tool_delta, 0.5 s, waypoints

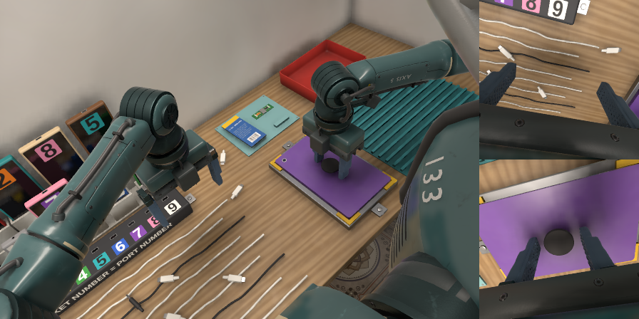R 90 619 484, 0 100 0, 64 0 -77, 54. L -175 527 369, 0 100 0, 77 0 64, 110. Base. Camera 655, -12 76 64, 99 16 0

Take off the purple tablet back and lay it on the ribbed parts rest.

R500500500500500500456 B500500500
